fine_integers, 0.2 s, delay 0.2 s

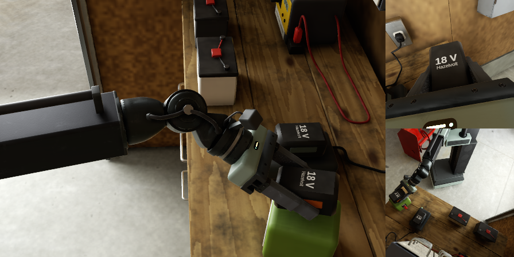R 656 708 157, 82 35 -46, 43 -90 9, 66. Camera 820 244 784, -48 51 -72, 73 68 0
65589,70837,15663,-24838,-6403,-15342,6596

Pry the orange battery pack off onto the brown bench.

56672,70228,15610,-24440,-5743,-14705,5796
